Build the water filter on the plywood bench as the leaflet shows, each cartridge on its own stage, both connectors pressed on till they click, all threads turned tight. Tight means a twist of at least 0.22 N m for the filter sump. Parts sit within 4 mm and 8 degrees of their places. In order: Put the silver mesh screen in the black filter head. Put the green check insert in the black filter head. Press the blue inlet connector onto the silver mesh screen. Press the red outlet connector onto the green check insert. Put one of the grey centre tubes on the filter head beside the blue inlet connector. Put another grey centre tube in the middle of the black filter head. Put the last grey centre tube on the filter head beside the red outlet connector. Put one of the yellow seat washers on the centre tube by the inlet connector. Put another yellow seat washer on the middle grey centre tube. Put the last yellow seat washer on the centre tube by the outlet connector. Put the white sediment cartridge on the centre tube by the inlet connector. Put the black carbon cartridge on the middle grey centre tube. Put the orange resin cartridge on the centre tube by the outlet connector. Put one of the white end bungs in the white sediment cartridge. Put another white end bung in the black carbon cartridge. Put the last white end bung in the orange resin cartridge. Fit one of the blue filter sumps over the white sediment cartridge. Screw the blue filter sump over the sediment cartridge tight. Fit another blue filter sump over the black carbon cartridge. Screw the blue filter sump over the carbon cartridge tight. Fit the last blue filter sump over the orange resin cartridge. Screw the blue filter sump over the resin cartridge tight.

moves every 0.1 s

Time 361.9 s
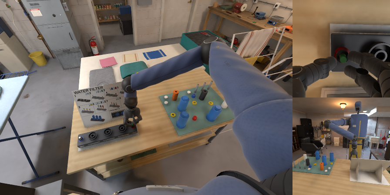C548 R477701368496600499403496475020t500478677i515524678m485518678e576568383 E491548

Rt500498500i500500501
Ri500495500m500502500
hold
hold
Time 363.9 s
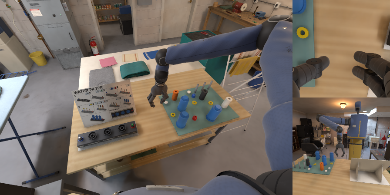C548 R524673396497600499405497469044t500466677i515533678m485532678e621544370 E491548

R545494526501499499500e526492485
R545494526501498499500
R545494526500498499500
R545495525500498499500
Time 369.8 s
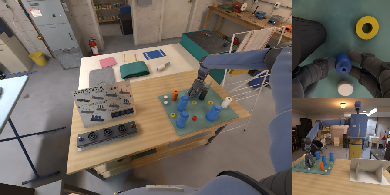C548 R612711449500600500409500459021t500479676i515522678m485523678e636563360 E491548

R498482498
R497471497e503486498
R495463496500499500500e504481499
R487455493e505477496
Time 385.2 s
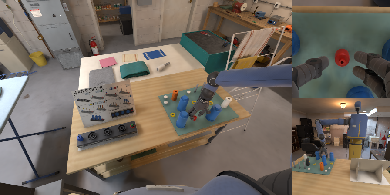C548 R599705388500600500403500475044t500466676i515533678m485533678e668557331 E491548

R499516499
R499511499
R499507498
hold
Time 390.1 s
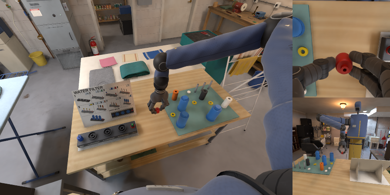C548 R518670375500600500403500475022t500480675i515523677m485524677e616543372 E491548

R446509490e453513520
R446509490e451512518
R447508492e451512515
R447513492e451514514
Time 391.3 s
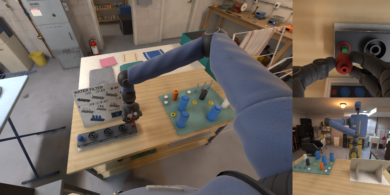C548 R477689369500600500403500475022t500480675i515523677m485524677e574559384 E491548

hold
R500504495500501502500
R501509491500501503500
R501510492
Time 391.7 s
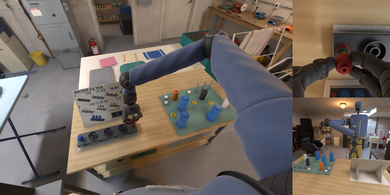C548 R478691367498600500403498475022t500480675i515523677m485524677e576562384 E491548

R500509495501500501500
R499508496e501506499
R499506497e501502500
R499505499
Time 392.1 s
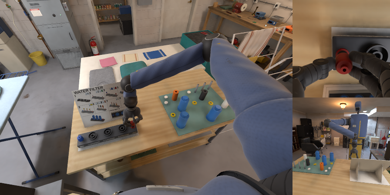C548 R477696366497600501403497475022t500480675i515523677m485524677e576564383 E491548

R500506499
R500505499
R499505499
R499505499
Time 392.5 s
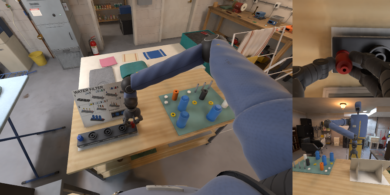C548 R478698366497600500403497475022t500480675i515523677m485524677e576566383 E491548

R499506499
R499506499
R499506499
R499507499
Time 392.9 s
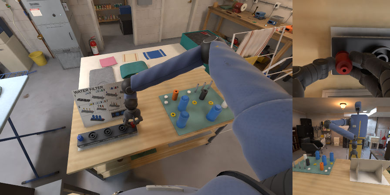C548 R478700366497600500403497475022t500480675i515523677m485524677e575567383 E491548

R499508499
R499510499
R499511499
R499508499500500500500t500525489i500481494m500481494
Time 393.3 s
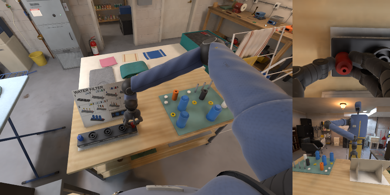C548 R477702366497600501403497475022t500479675i515523677m485524677e575569384 E491548

hold
hold
R499506499t500513495i500490497m500490497
R499504499t500499500i500499500m500499500
R499503499t500498500i500501500m500501500
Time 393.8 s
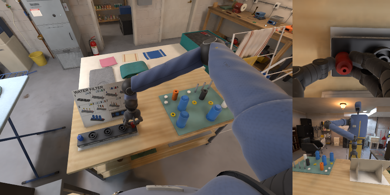C548 R477702367496600500403497475023t500479675i515523677m485524677e575569384 E491548

R500501499t500497500i500502500m500502500
R500498499t500497500i500503500m500503500
R499495499t500491500i500507500m500507500
R499496498t500491501i500508501m500508501
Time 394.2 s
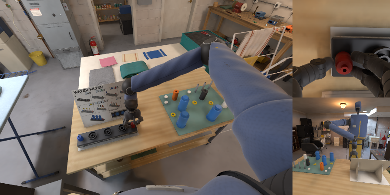C548 R478702366497600500403497475032t500473676i515528677m485528677e576569383 E491548

Rm500505501
Ri500502501m500501501
Rm500499500
Rt500499500i500499500
hold
R499495499
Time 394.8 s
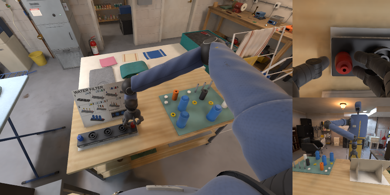C548 R478701366497600500403497475044t500467676i515533678m485533678e576569383 E491548

R499488499
R501479500e505484501
R505471502
R512466508
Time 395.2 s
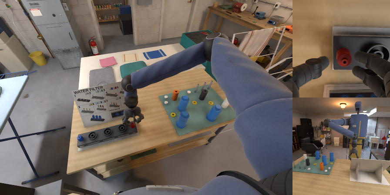C548 R479693367496600501403497475044t500466676i515533678m485533678e578562383 E491548

R521466514
R529468520
R537476524e539478492
R540483527499500499500
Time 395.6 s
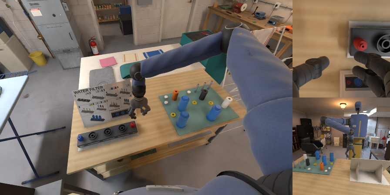C548 R491680376496600501403497475044t500466676i515533678m485533678e593552381 E491548

R541488528
R541492528500500499500
R543494529e537493486
R542495529e534492486
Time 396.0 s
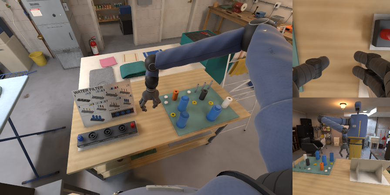C548 R510677389497600500403497475044t500466676i515533678m485533678e610548375 E491548

R542495529500500499500e532493486
R543496528e529495486
R542495528
R543494530
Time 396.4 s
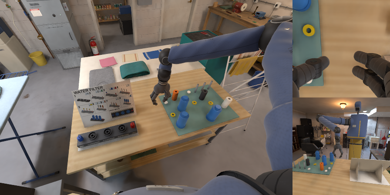C548 R529676402497600500403497475044t500466676i515533678m485533678e623545369 E491548

R543495529
R542495528e519498488
R542496528e517495489
R543495529501500499500
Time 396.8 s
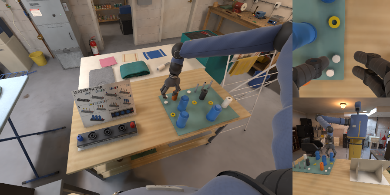C548 R545674414497600499403497475044t500466676i515533678m485533678e633543363 E491548

R541494529
R543495529
R542495528500500499500e507498495
R543495528e504498497
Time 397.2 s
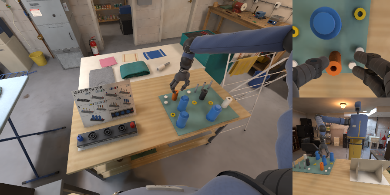C548 R567673429498600499403498475044t500466676i515533678m485533678e638542359 E491548

R542495529501500498500e503500498
R542495529e500501500
R542494529e500500500
R542494528e496502503
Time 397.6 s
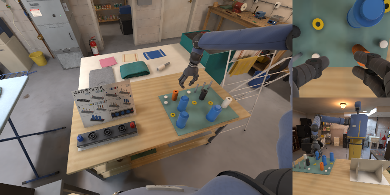C548 R586671443499600499403499475044t500466676i515533678m485533678e640541358 E491548

R542494528e495503504
R541495528e492504506
R542497528e488506509
R541501527e483508512
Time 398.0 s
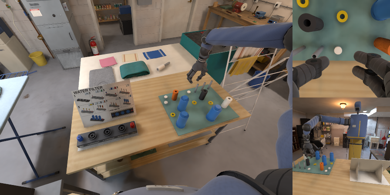C548 R603670454499600499403498475044t500466676i515533678m485533678e637541359 E491548

R537508525e480515514
R528515520e480520514
R518520512
R509520504501500498500
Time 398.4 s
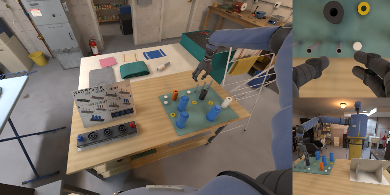C548 R618677465499600499403498475044t500466676i515533678m485533678e631547364 E491548

R502513500
R499505499
hold
R499499497
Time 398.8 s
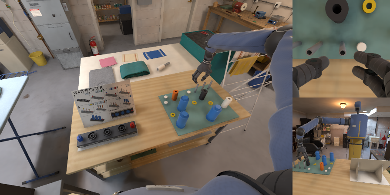C548 R619681466500600500403500475044t500466676i515533678m485533678e630549364 E491548

hold
R499499498
hold
hold
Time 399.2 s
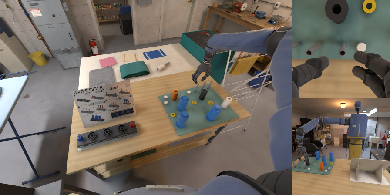C548 R619681466500600500403500475044t500466676i515533678m485533678e630550364 E491548

hold
R499498498
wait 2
R499501498t500505500i500495500m500495500
R499504498
R499507497i500495500m500495500
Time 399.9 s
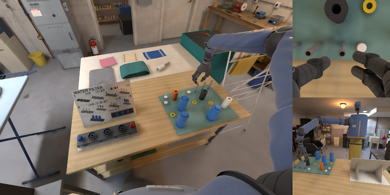C548 R619682466500600500403500475040t500469676i515530678m485530678e630550365 E491548

R499508497t500502500m500498500
R499510498t500510497i500491498m500492498
R499510498t500504499i500496499m500497499
R499509498t500512496i500490497m500490497
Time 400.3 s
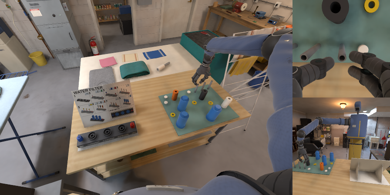C548 R619687465500600500403500475024t500477675i515523677m485523677e629554365 E491548

R499507498t500496502i500503501m500502501
R499504498
R499502498
R499502499
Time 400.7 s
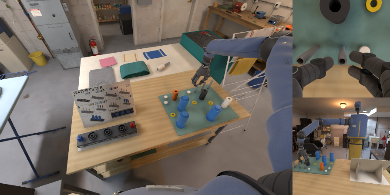C548 R619690465500600500403500475027t500475676i515524678m485524678e629555365 E491548

R498502499
hold
R499499498
hold
hold
